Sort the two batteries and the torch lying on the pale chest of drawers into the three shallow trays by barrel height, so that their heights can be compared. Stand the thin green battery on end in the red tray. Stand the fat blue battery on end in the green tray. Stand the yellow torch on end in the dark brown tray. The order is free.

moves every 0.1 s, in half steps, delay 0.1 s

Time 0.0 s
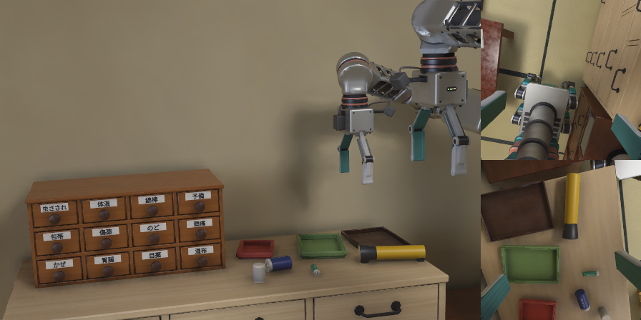C510 R568589676500600500520500402144e629546729 L588562568500600500479500598144e622504490

hold
R500504500 L500504500
R500516500e504502501 L500516500e500512500
R500534500e507508501 L500534500e500528500
R500552500e508520500 L499552499e499546499
R500568500e507532501 L497568500e494560497
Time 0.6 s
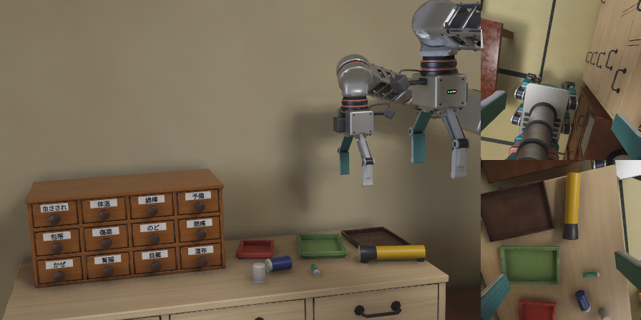C510 R568592676500600500520500402144e630547730 L588566568500600500479500598144e622507490

R500572500e503542500 L496572499501500499500e490564496
R497568500500500497500e500546500 L497568500e487562496
R497560500e499546499 L499560499e487558496
R497560500e497548500 L500560500e487558496
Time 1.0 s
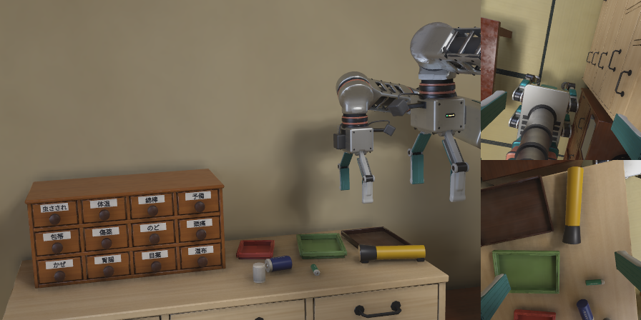C510 R568603676501600500520500402144e630554730 L588576568501600500479500598144e620517490

R500560500e499554501 L500560500e484560496
R500562500e499558501 L500562500499500499500e480562495
R500556500e497558503 L499556499e480558495
R500550500e497556503 L500550500e480554495
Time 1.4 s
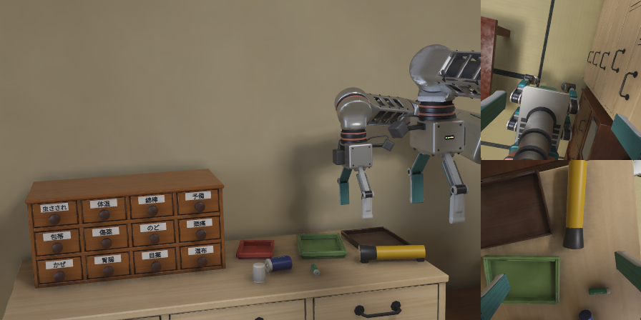C510 R567613676501600500520500402144e630563730 L588586567501600500479500598144e617527489

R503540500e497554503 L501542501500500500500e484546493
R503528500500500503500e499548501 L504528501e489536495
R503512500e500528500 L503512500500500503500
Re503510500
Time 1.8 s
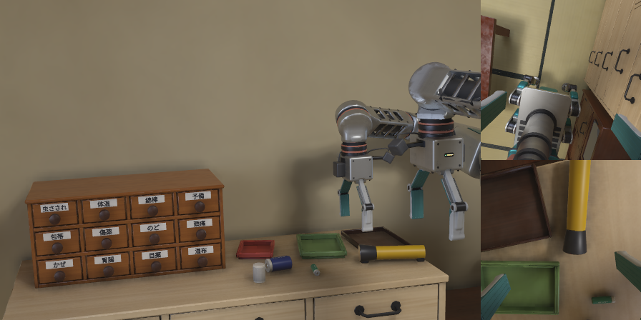C510 R568619676501600500520500402144e630571730 L588593567501600500479500598144e615533488

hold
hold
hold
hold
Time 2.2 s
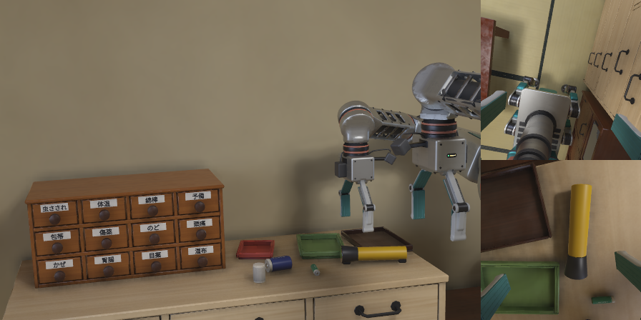C510 R568619676500600500520500402144e630571730 L588592567499600500479500598144e616533488

R496502499503504491500
R491504495504506484487e470450477
R486504489508510474500e450430463
R483506483509512467500e432432452
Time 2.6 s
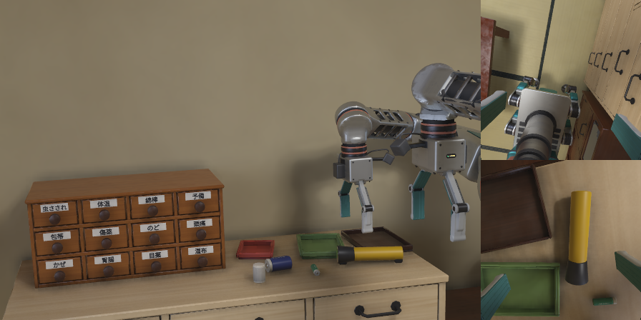C510 R567619676505600501518501402144e627565728 L588592568500600500479500598144e616533488

R480506481512516459460e412424433
R474506475516520449463e390416406
R468508470518524440460e373420381
R465508467518526435473e363434360
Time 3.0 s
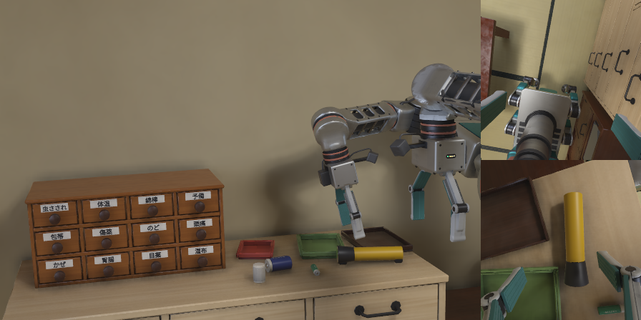C510 R564620673529596507510504401089e611551715 L588592568500600500479500598144e616533488

R467508468520526436500e367462356
R472510471517522442500
R482512475515518453500 L501500501
R495518482511514466500
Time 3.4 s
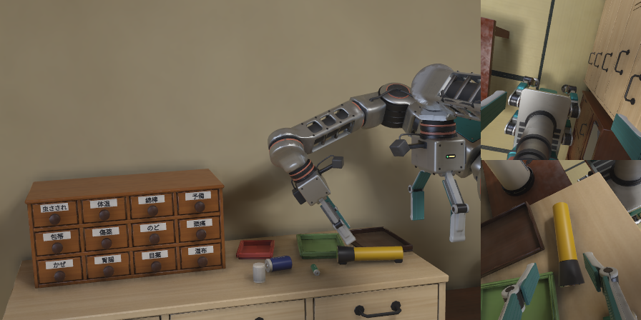C510 R559621668561578510499513401069e591547693 L588592567500600500479500598144e616533488

R504518490507510479500
hold
R504506498501502496500
hold
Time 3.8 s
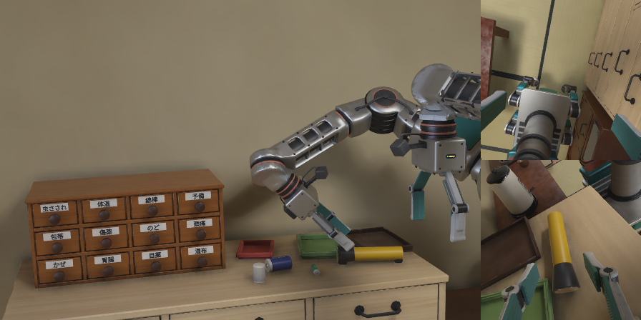C510 R559623666571570509496517402069e587549687 L588592568500600500479500598144e616533488

hold
hold
hold
hold
R518518504
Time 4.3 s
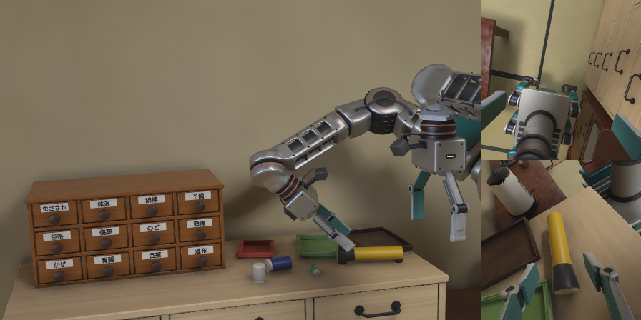C510 R559623666571570509496517402069e587549687 L588592568500600500479500598144e616533488

R538534506
R553546509
R551546507
R543538505
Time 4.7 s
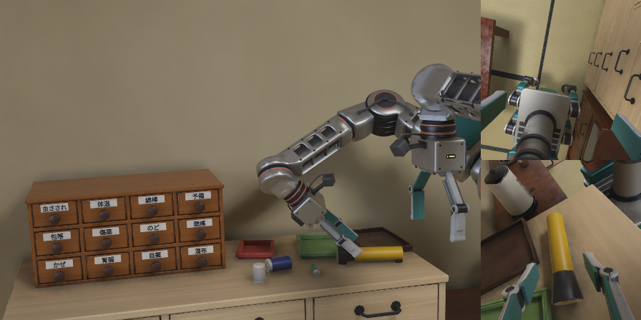C510 R566629667571570510496518402069e590551694 L588592568500600500479500598144e616533488

R531530502
R520520502
R511512503
hold
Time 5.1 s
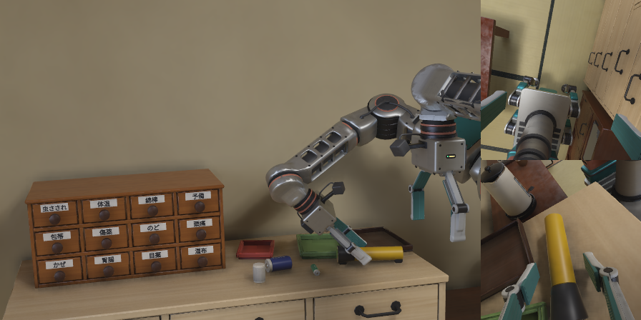C510 R570633668571570510496517402069e591554698 L588592568500600500479500598144e616533488

hold
hold
R500500500500500500460
R500500500500498500460
R500500500500498500460
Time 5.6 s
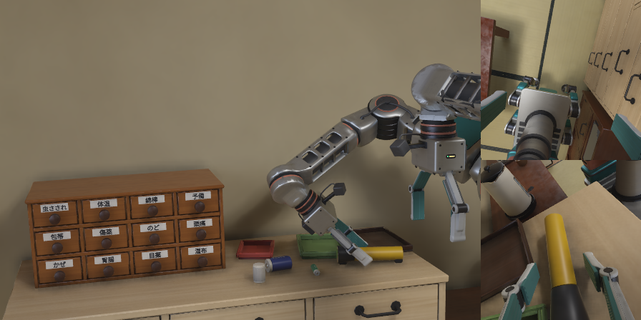C510 R570633668571570509496517402066e592554698 L588592568500600500479500598144e616533488

R500500500500500500460
R500500500500500500460
R500500500500500500490
R500500500500500500490
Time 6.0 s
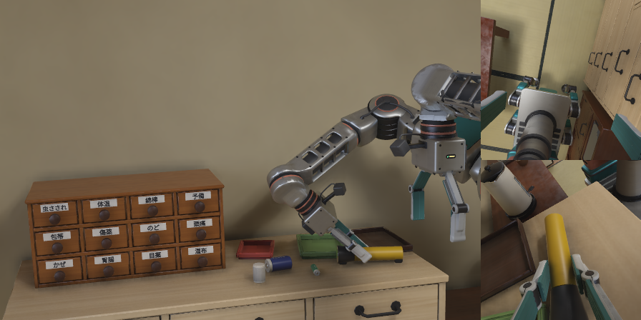C510 R570633668571570510497517402033e592554698 L588592568500600500479500598144e616533488

R500500500500500500490
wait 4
R500484500e504498504
R500462500499498499500
R502434504492492500500
R504416510482482499500
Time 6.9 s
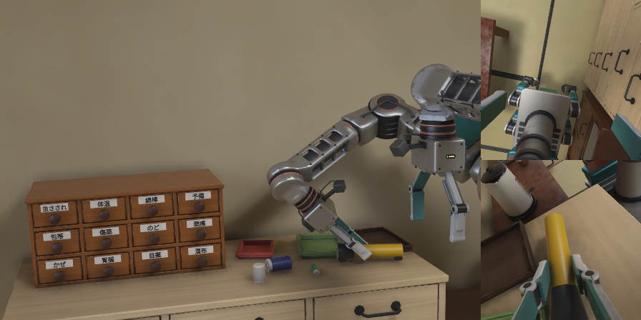C510 R570629668571570510498516401033e593552698 L588592568500600500479500598144e616533488

R507418518469468498500
R509430525459458497500
R509450528450450497500
R509466531448448497500
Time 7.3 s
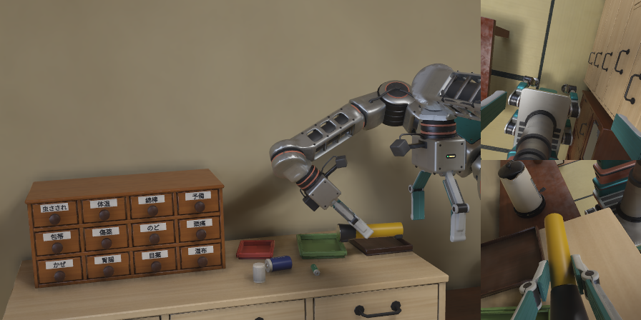C510 R571617671569571509517496402033e599544699 L588592568500600500479500598144e616533488

R511478532448446497500
R511484532448446497500
R511488532448444497500e526492519
R509488531445444497500
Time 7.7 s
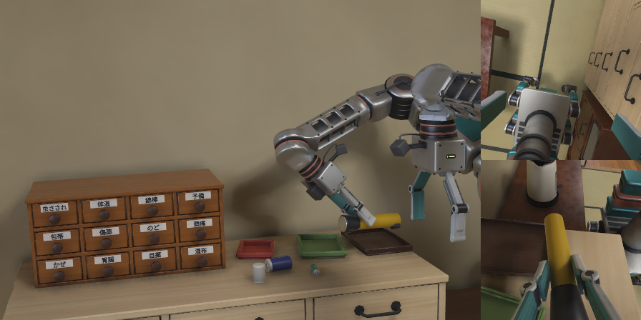C510 R573614676568573508544469416033e603541701 L588592568500600500479500598144e616533488

R512488531445446497500
R512490531445446497500
R512488531448446497500
R511488529448446497500
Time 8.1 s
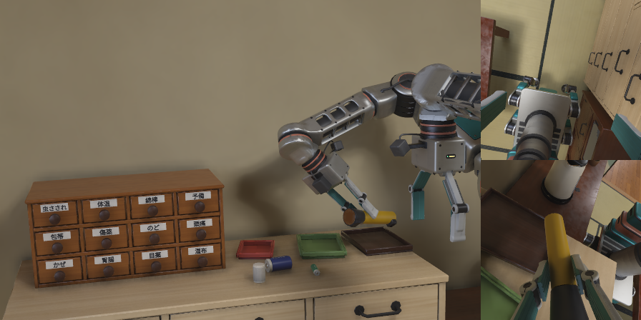C510 R575613681566575506565447446033e608540705 L588592568500600500479500598144e616533488

R509488531448446497500
R509488531446446498500
R511488532446446498500
R512488531446446498500
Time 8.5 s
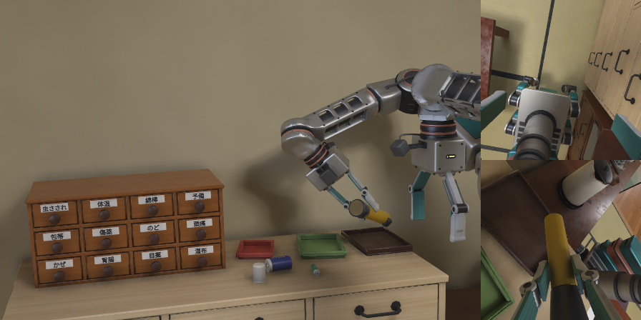C510 R576611686566575503575436484033e612538706 L588592568500600500479500598144e616533488

R512488531446444498500
R512488531448444497500
R511488532448444497500
R512488531446446496500e513492501
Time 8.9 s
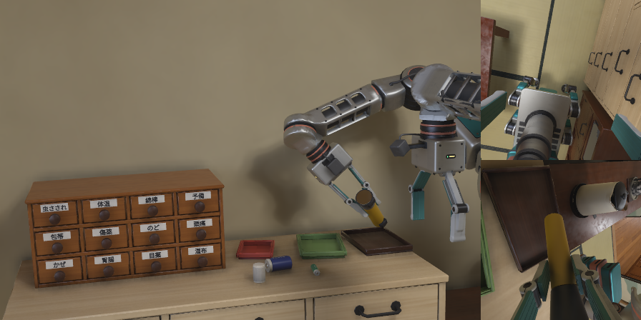C510 R578609691566575501573436526033e615536707 L588592568500600500479500598144e616533488

R509488531445446497500e511492500
R511488532445446497500
R512488531446446498500
R512488531446446498500
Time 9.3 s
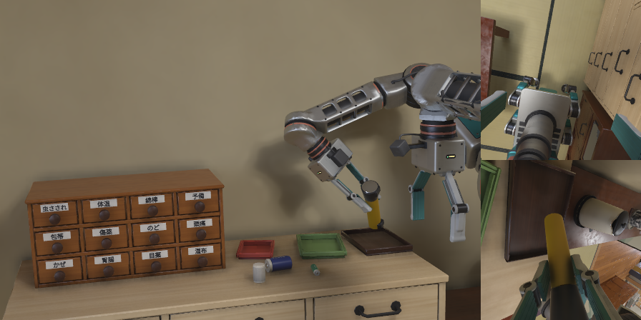C510 R580608696567574498559449563033e617535707 L588592568500600500479500598144e616533488

R512490531446446498500
R511494532448444497500
R511498532448444497500
R511502529448446497500
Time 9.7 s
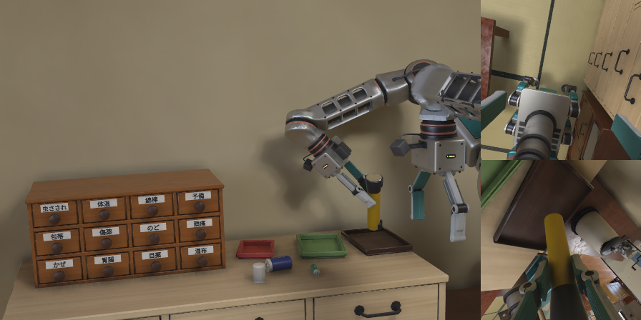C510 R582607702569573496535471589033e617532705 L588592568500600500479500598144e616533488

R510508527452450498500
R509514525458458498500
R507522518469468498500
R505524513479478499500
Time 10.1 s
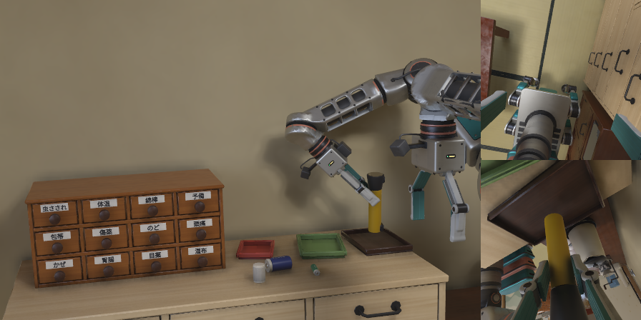C510 R583608706570571496511494599033e616533705 L588592568500600500479500598144e616533488

R503520506487486499500
hold
R500504500497498500500
hold
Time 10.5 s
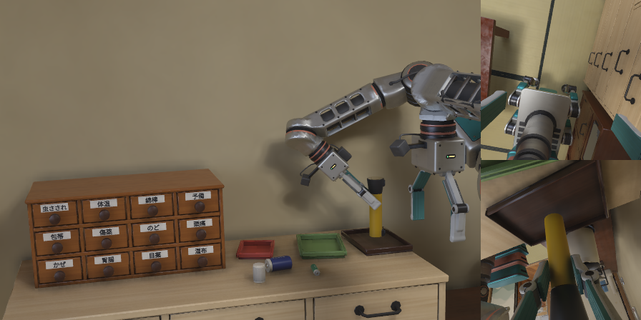C510 R584611706571570496505500600033e616534706 L588592568500600500479500598144e616533488

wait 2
R500502500
R500506500
R500512500
R500514500
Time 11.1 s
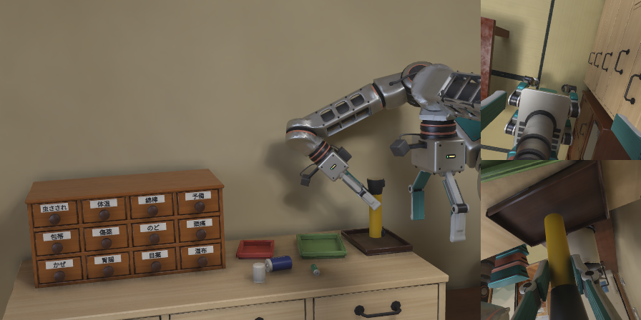C510 R584612706571571496506500600033e616535706 L588592568500600500479500598144e616533488

R500514500e502514513
R500514500
R500512500 L500500500
R500510500
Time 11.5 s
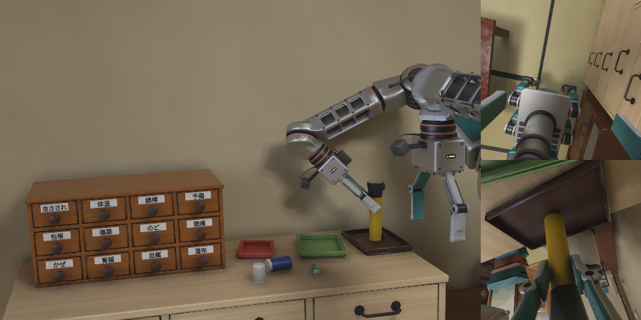C510 R584614706571571496506500600033e616537708 L588592568500600500479500598144e616533488

R500508500
R500506500
R500506500
R500500500
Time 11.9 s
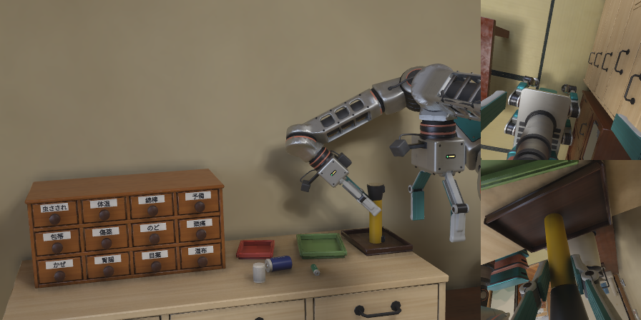C510 R584615706571570496506500600033e616538708 L588592568500600500479500598144e616533488

hold
hold
hold
hold
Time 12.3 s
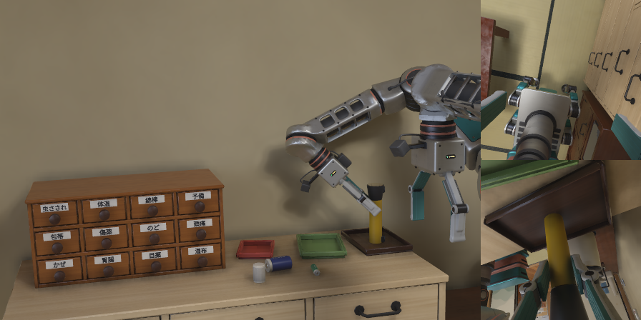C510 R584615706571570496506500600033e616538708 L588592568500600500479500598144e615533488

hold
R500500500500500500527
hold
hold
hold
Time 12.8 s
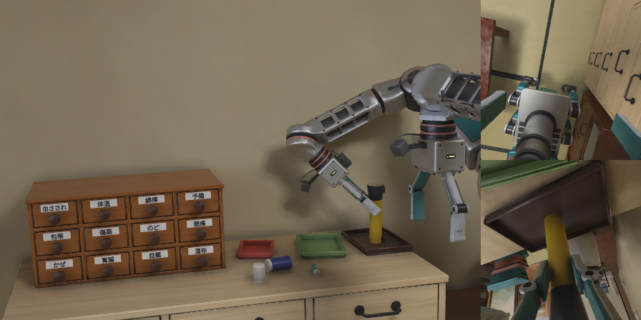C510 R584615706571571496506500600047e616538708 L588592568500600500479500598144e616533488

hold
R492494500
R479484502
R456472497499498501500
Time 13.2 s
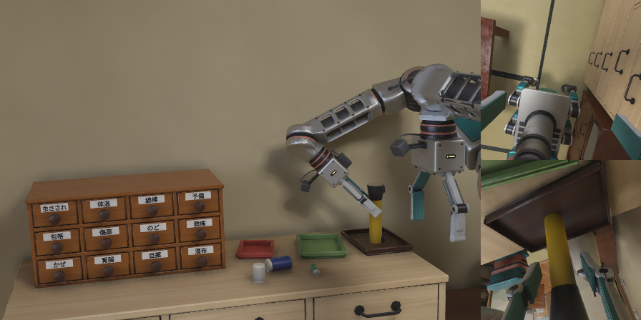C510 R583615706571571496506500600060e615537708 L588592568500600500479500598144e616533488

R435462490496496504500
R423476465492488514500
R424504432485480527500
R424530403482474536500
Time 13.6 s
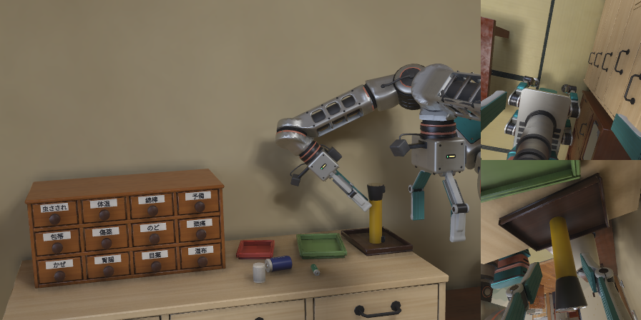C510 R574610704568573496503503600060e609536702 L588592568500600500479500598144e616533488

R423542387484474540500
R411540387490476540500e480534512
R400532390495480540497
R390522395498482537500
